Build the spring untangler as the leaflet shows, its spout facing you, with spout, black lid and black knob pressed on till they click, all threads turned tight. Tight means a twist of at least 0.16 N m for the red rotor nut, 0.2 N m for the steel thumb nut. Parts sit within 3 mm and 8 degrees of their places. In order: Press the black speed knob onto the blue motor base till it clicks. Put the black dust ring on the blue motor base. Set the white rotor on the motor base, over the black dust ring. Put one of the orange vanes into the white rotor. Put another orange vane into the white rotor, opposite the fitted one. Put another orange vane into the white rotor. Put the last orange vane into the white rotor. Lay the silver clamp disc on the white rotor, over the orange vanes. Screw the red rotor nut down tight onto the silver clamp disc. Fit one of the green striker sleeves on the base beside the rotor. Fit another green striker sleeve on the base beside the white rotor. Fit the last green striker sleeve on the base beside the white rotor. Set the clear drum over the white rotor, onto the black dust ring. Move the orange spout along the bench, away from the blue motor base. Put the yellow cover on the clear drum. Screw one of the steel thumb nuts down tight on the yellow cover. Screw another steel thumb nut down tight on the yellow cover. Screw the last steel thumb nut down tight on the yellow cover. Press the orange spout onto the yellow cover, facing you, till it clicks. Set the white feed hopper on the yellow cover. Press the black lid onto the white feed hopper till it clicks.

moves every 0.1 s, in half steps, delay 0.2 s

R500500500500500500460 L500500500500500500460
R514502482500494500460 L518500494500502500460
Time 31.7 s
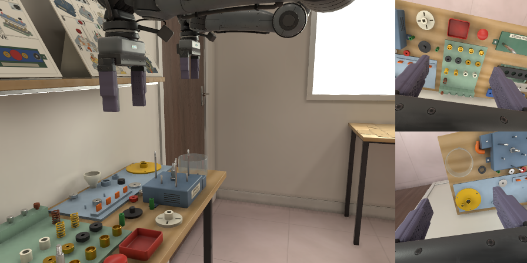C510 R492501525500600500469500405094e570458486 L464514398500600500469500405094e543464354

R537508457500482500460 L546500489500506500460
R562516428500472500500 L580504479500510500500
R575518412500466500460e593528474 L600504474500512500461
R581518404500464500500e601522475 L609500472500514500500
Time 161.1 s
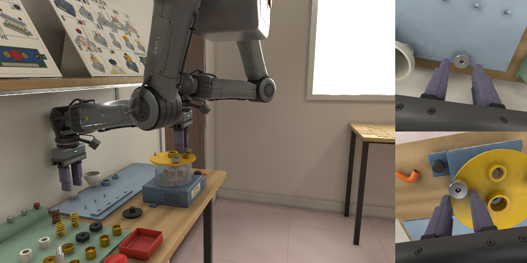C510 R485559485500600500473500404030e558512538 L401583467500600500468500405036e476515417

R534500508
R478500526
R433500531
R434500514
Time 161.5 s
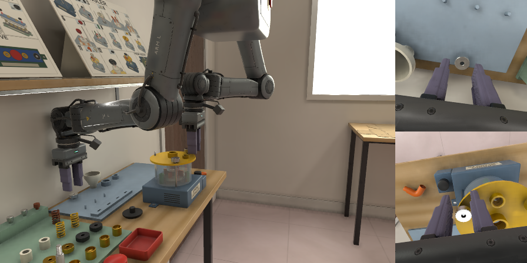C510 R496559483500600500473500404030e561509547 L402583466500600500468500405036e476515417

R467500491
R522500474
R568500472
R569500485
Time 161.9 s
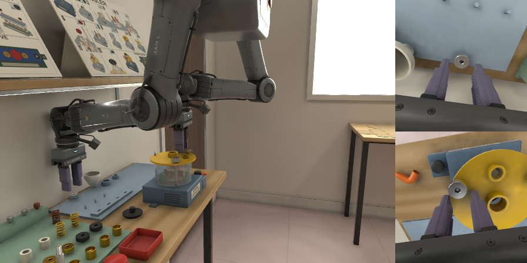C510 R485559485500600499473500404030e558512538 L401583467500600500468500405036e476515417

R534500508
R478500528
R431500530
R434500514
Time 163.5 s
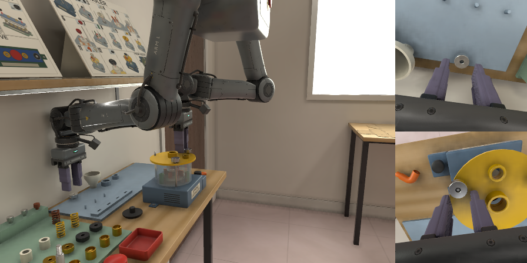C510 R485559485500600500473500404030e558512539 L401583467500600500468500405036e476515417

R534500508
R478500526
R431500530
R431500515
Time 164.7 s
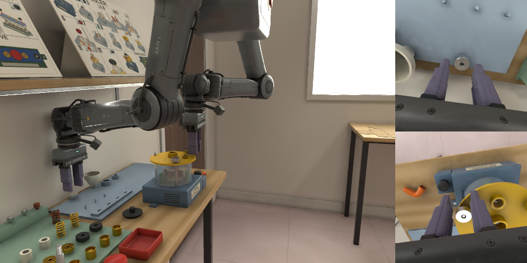C510 R497560483500600500473500404030e560509547 L402583466500600500468500405036e476515417

R459500494
R504500484
R539500490
R539500499
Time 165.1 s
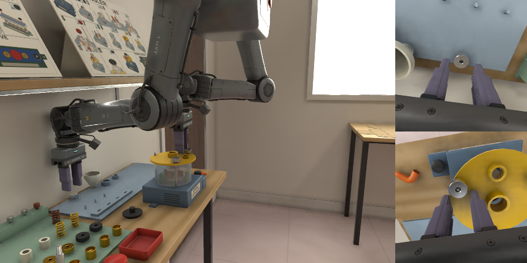C510 R485560485500600500473500404030e558512539 L401583467500600500468500405036e476515417

R522500498 L504502500
hold
hold
R500500500500500500470
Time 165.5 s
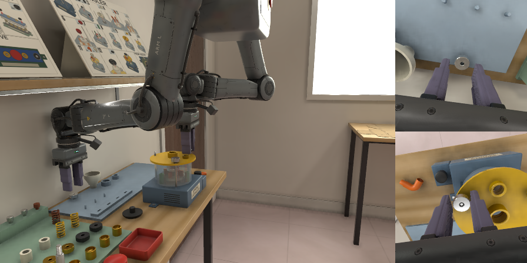C510 R491560484500600500473500404030e559511543 L402583466500600500468500405036e476515417

hold
hold
hold
hold
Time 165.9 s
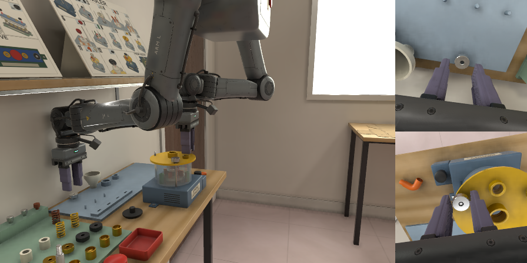C510 R491560484500600500473500404030e559511543 L401583466500600500468500405036e476515417

hold
R500500500500502500500 L500502500
R500500500500526500500 L501516498
R500500500500556500500 L501532498
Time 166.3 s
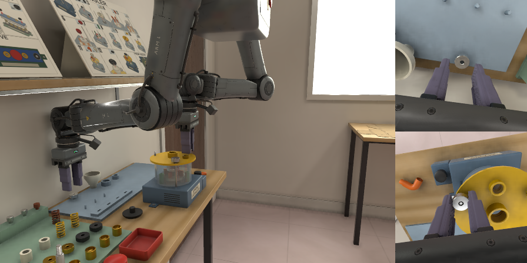C510 R491560484500600500473500404024e559511543 L401583466500600500468500405036e476515417

R500500500500572500500 L501536498
R500500500498576499500 L498528499
R500500500500576500500 L498516499
R500500500500576500500
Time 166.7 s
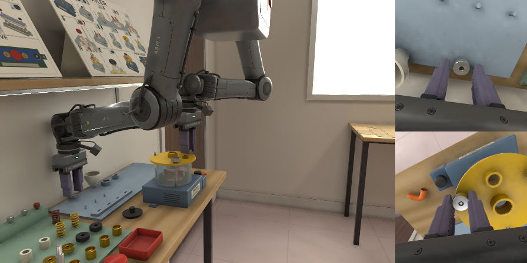C510 R491560484500600500442500419024e557511545 L402589466500600500468500405036e476515418

R498500499500564500500
R500500500500550500500
R501500498500540500500 L501500498
R500500500500536500500
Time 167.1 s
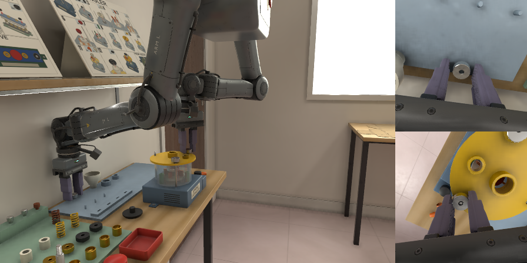C510 R491560484500600500408500460024e554511548 L401591466500600500468500405036e475515418

R500500500500532500500
R500500500500526500500
R500500500500516500500
hold
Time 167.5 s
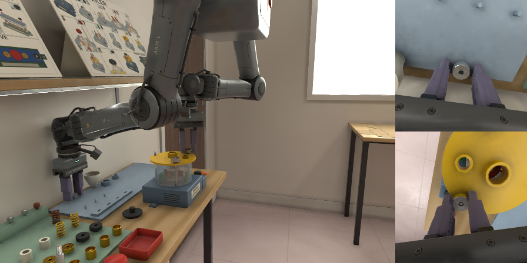C510 R491560484500600500401500486024e553511549 L401591466500600500468500405036e476515418

hold
R500500500500500500510 L500500500500500500464
R500500500500500500508
hold
hold
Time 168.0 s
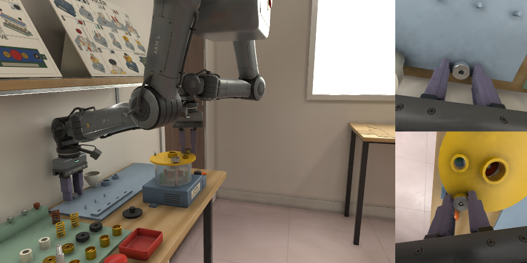C510 R491560484500600500400500493024e552511550 L401591466500600500468500405036e476515418

hold
hold
hold
hold
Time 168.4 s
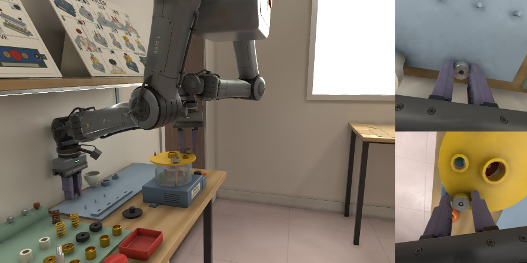C510 R491560484500600500400500493032e552511550 L401591466500600500468500405024e476515418

R498492504 L501494498500498500500
R497474512500496500500 L506476496
R498474532500488500496 L522466490500488500500
R495506563500476500500 L551472476500462500500
R501546585500468500500 L578478463500442500500
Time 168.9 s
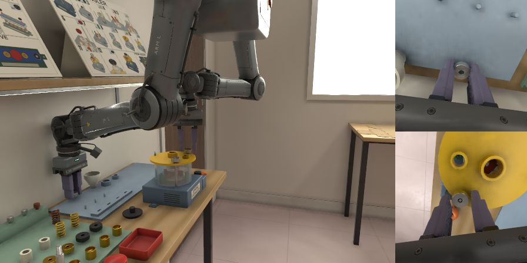C510 R491557485500600500400500492032e552511550 L402588466500600500469500405024e477515417

R512572585500468500500 L596478456498432499500
R521584569502472501500 L603472456499428497500
R531584556501474503500 L604468459501428498500
R538574544501476503500 L606464468500428500500
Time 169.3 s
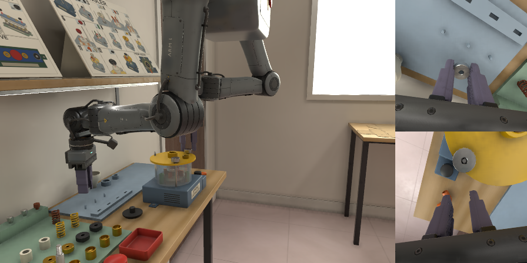C510 R491564501501600499404500471028e568506546 L417582459499600500507500400024e490518407

R539556527502484501500 L608460480498430499500
R522534514502490501500 L601450497501432498500
R508514506 L593436517501432498500
L586430538501434498500
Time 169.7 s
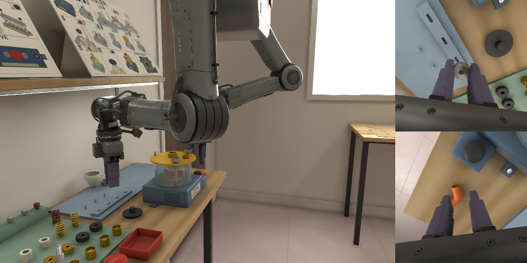C510 R499580511500600500410500456028e583501532 L440574452499600500557500418024e500517388

L571436558499434497500
L557450578499432497500
L536468591501434498500
L522484587501440498500
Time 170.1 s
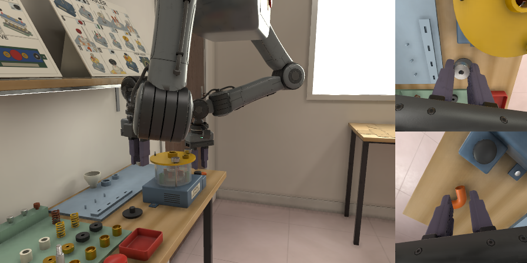C510 R500582511500600500411500454028e584500532 L459560459499600500590501456024e482513378

L512492566501456498500
L503494540500474500500
L499498517500488500500
hold
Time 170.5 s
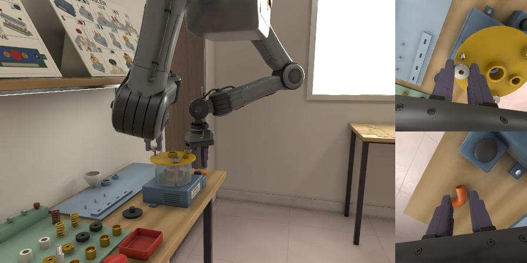C510 R500582512500600500411500454028e583500532 L465555476500600500600500498024e472515393

L500500500
hold
L500502500
L501510498501500503500
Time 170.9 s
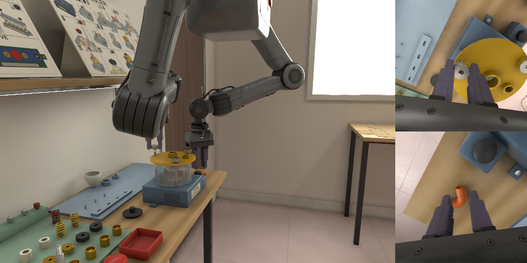C510 R500582511500600500411500454028e584500532 L465555478501600500600499503024e472515395

L501518498
L501520498
L500516500500512500500
L499508502500542500500
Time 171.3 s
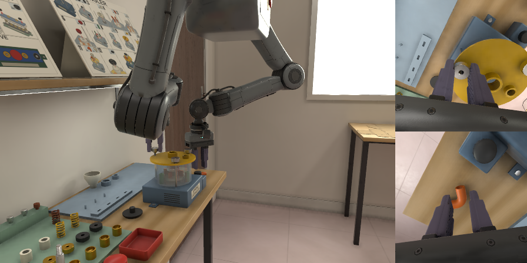C510 R500582511500600500411500454028e584500532 L465558478499600500600500503024e473515395

L500502500500566500500
L500502500500574500500
L500502500500564500500
L500502500500536500500
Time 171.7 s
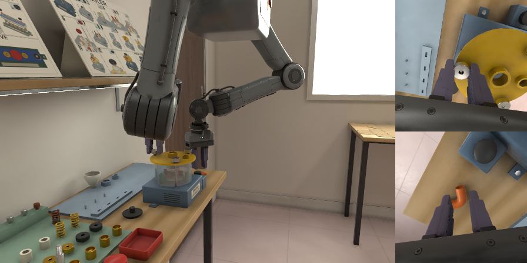C510 R500582511500600500411500454028e584500532 L465559478500600500595500469024e477516394

hold
hold
L500500500
hold
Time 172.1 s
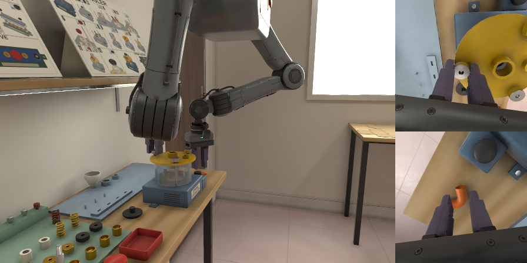C510 R500582511500600500411500454028e584500532 L465559478500600500586500448024e480517393

hold
hold
L500500500500500500510
L500500500500500500506
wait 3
L489500491
L472500478
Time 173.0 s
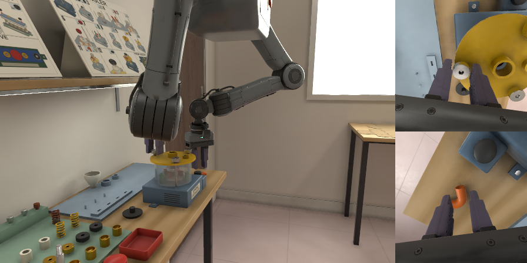C510 R500582511500600500411500454028e584500532 L465559478500600500586500448030e480517393

L481502473
L503502477
L528500510
L548500552
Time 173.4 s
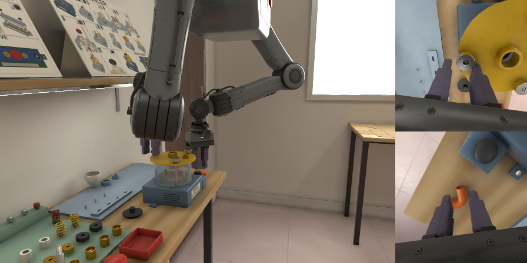C510 R500582511500600500411500454028e584500532 L462559475500600500586500448030e481516391

L536500565
L508500542499502497500
L472500495
L451498447
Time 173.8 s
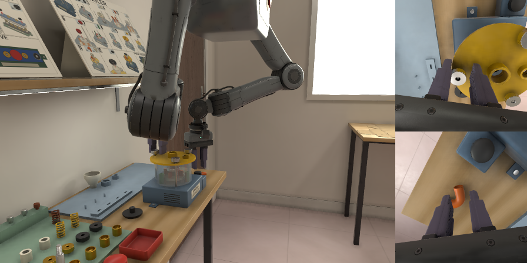C510 R500582512500600500411500454028e583500532 L468559482499600500586501448030e479517396

L464500435
L492500458
L527500507
L549500555
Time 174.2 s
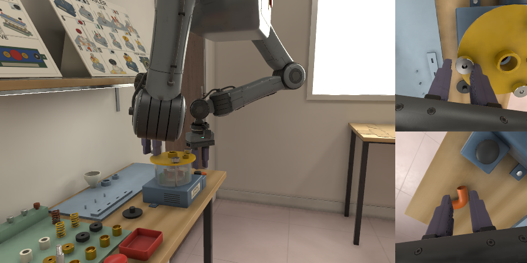C510 R500582511500600500411500454028e584500532 L462559475501600500586499448030e481517392

L536500565
L506500542
L473500493
L451500445
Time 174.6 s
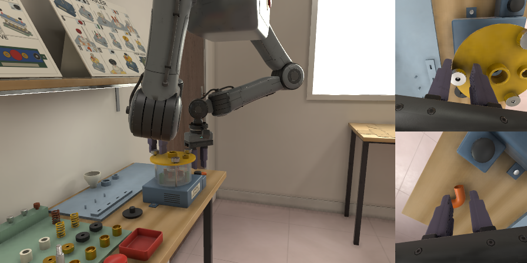C510 R500582512500600500411500454028e583500532 L468559482500600500585500448030e480517397

L464500435
L493500460
L527500507
L548500552
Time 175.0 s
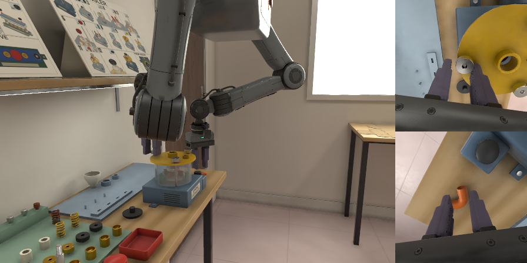C510 R500582511500600500411500454028e584500532 L462559475501600500585499448030e481517391

L534500564
L506500542
L474500494
L453500446
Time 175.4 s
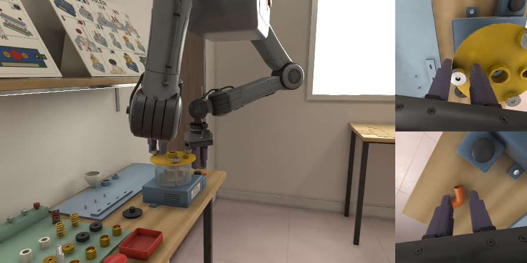C510 R500582512500600500411500454028e583500532 L467559482500600500586500448030e480517396

L464500435
L492498458
L527500507
L547502554
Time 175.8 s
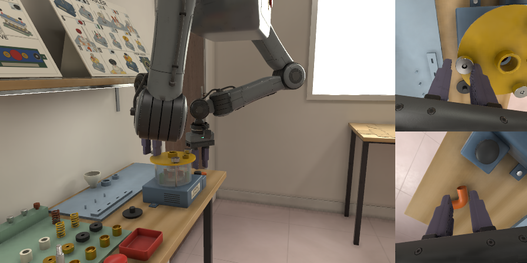C510 R500582511500600500411500454028e584500532 L462559475501600500586499448030e482517391

L534500564
L506500542
L474500494
L453500446
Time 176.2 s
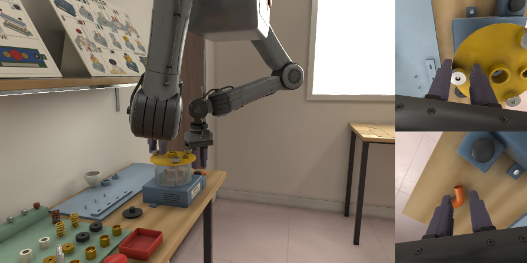C510 R500582512500600500411500454028e583500532 L467559482500600500586500448030e480517396

L464500435
L494500458
L526500506
L547500554
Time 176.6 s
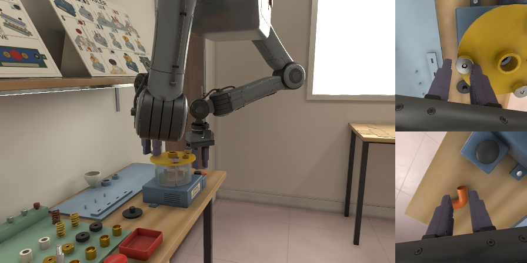C510 R500582511500600500411500454028e584500532 L462559475501600500585499448030e482517391

L536500565
L506500542
L472500495
L452500448
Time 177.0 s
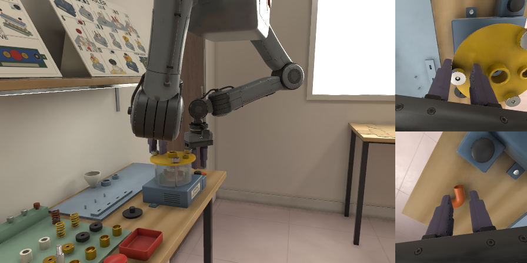C510 R500582512500600500411500454028e583500532 L468560482500600500585500448030e481517396

L464500435
L492500458
L526500506
L547500554
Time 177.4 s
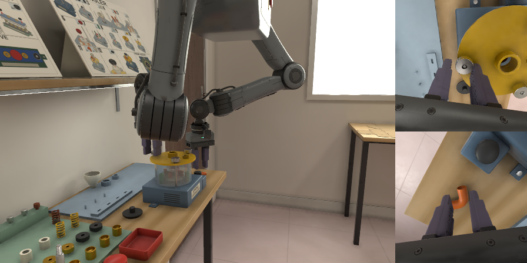C510 R500582511500600500411500454028e584500532 L462560475501600500585499448030e483517391

L536500565
L506500542
L473500493
L453500446
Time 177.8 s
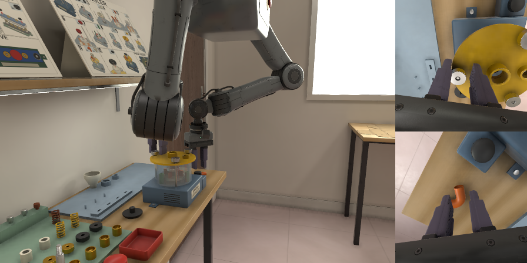C510 R500582512500600500411500454028e583500532 L468560482500600500586500448030e481517396

L464500435
L492500458
L526500506
L547500554
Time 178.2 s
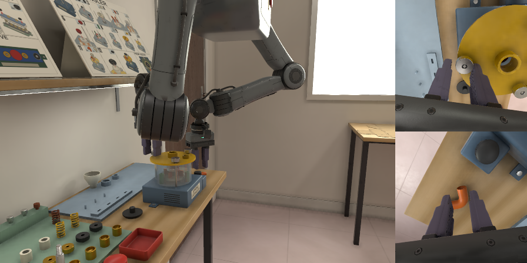C510 R500582511500600500411500454028e584500532 L462560475501600500585499448030e483517391

L537500567
L510500548
L474500496
L449500444
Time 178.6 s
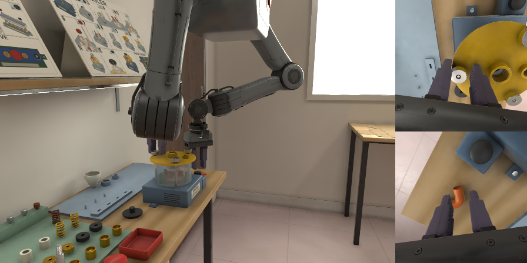C510 R500582511500600500411500454028e583500532 L467560482500600500586500448030e481517396

L462502430
L487500449
R496500500 L513498495
L523500533
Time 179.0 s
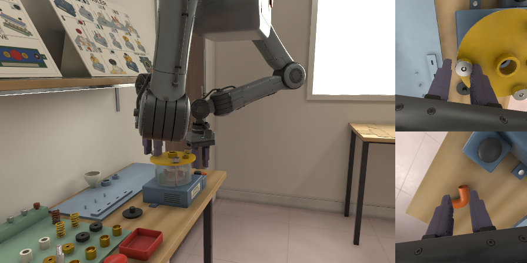C510 R501582511500600500411500454028e584500532 L462560475500600500586500448030e483517391

L512500538
hold
L501500503
hold
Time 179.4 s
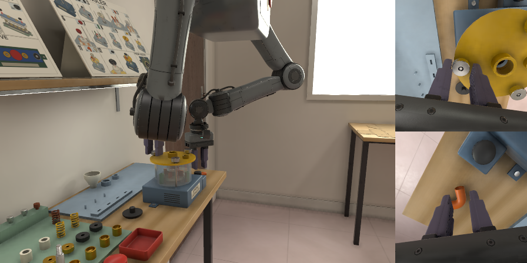C510 R500582511500600500411500454028e583500532 L464560478500600500585500448030e482517393

L500500500500500500470
hold
hold
hold
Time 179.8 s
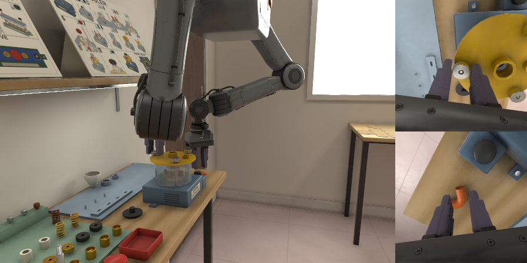C510 R500582511500600500411500454028e584500532 L465560478500600500585500448030e482517394

hold
R500518500 L498500499500522500500
R500546500500498500500 L500500500500558500500
R499554497 L500500500500580500500
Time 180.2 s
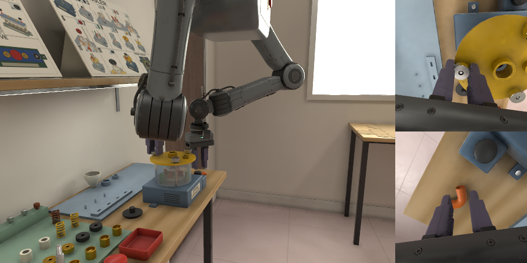C510 R500582511500600500411500454028e584500532 L465560479500600500585500448023e482517394

R498546499 L500500500500586500500
R499528502 L500500500500586500500
L500500500500586500500
L500500500500586500500
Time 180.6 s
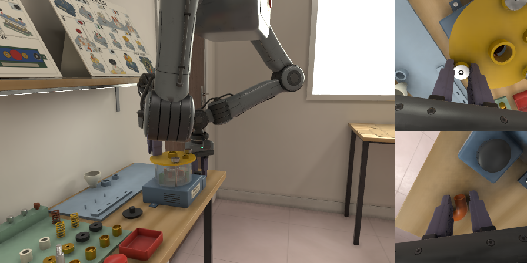C510 R500592511500600500412500453028e582502527 L465560478500600500548500412024e486517393

L500500500500586500500
R500500500 L500500500500576500500
L500500500500558500500
L500500500500542500500
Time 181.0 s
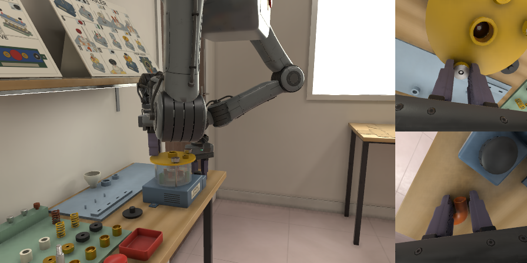C510 R500593511500600500412500453028e581502526 L465560478500600500486500401025e492518394

L500500500500536500500
L500500500500530500500
L500500500500526500500
L500500500500520500500
